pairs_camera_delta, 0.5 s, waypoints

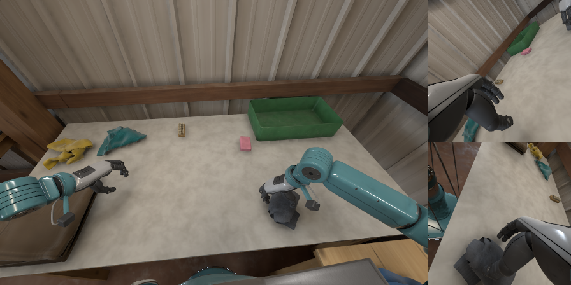R 225 206 571, 35 75 57, -83 -4 56, 66, tips 15 7 125, 21 87 126, 4 89 125. L -316 127 545, 12 48 87, -45 81 -38, 41, tips 15 -19 125, 21 -74 125, 4 -74 125. Base. Head -8 48. Camera 633, 0 -67 -74

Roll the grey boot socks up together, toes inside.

R: position x=+8 y=+32 z=+24 rotation rx=-0.2 ry=+0.9 rz=-0.1 grip=-3 thumb thumb_x=+0 thumb_y=+1 thumb_z=+0 index index_x=+0 index_y=-1 index_z=+0 middle middle_x=+0 middle_y=-3 middle_z=+0 | L: position x=+0 y=+0 z=+0 grip=-1 thumb thumb_x=+0 thumb_y=+0 thumb_z=+0 index index_x=+0 index_y=+0 index_z=+0 middle middle_x=+0 middle_y=+0 middle_z=+0 | head pan=-0.1 tilt=+0.0
